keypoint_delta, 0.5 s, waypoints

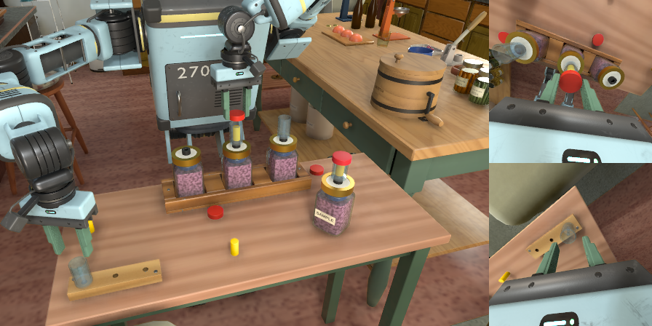R -323 517 509, 0 100 -1, -99 0 11, 46. L -20 394 845, -1 100 -1, -93 -1 -37, 40. Base. Camera 627, 0 54 84, 100 0 0

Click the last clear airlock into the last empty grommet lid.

R504546494499500499499500499 L500518499510500504489500495
